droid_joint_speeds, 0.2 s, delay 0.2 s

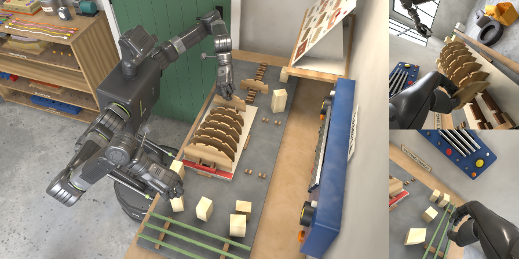R joints 146 78 -91 99 -88 94 -160, 455 -440 240, 3 0 -100, 100 0 3, 16, tips 15 32 124, 24 62 125, 7 62 125, -10 40 66, -21 39 60. L joints 124 53 -87 116 109 -56 -32, 471 98 152, 41 -5 -91, 0 100 -5, 1, tips 15 -38 125, 25 -53 126, 7 -54 125, -10 -42 56, -22 -42 51. Torso joints 158. Base. Camera 755 -819 1071, -30 58 -76, 92 37 -8

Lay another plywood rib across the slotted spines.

[0.00, 0.00, 0.00, 0.00, 0.00, 0.00, 0.00, 0.84, 0.000, 0.000, 0.000, 0.000, 0.000, 0.000, 0.000, 0.000, 0.000, 0.000, 0.000, 0.000, 0.000, 0.000, 0.000, 0.00, -0.02, -0.04, 0.05, -0.13, 0.01, 0.13, 1.00, 0.000, 0.000, 0.000, 0.000, 0.000, 0.000, 0.000, 0.000, 0.000, 0.000, 0.000, 0.000, 0.000, 0.000, 0.000, 0.000, 0.000, 0.000, 0.00]
